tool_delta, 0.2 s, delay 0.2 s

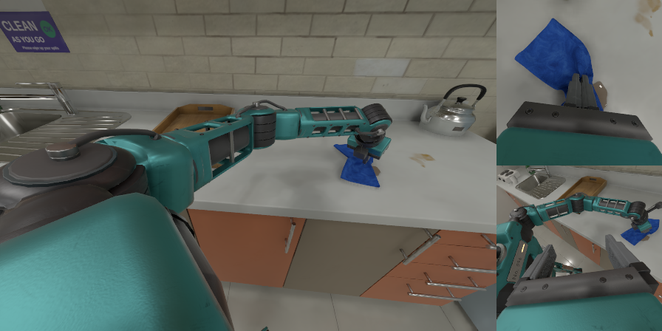R 277 2 63, -59 49 64, 75 4 65, 94. L 398 343 484, 44 82 37, 65 0 -76, 4. Camera 1231, 0 61 79, 100 0 0

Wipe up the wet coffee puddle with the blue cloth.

R500501500500500500500 L531548527497500504499
